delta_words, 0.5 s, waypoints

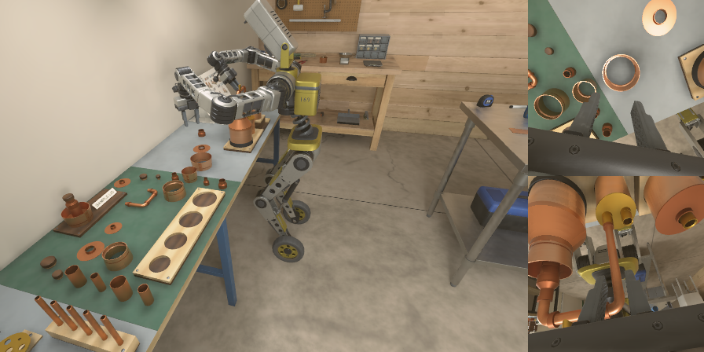R -140 443 1479, 62 77 -16, 25 0 97, 25. L -336 476 1126, -3 100 5, 82 0 57, 43. Base. Camera 720, -1 57 82, 100 2 0

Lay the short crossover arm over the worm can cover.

R left 19 up 16 away 108 tipaway 3 tipleft 11 L left 73 down 56 near 106 tipaway 12 ccw 15 tipleft 11 close 4
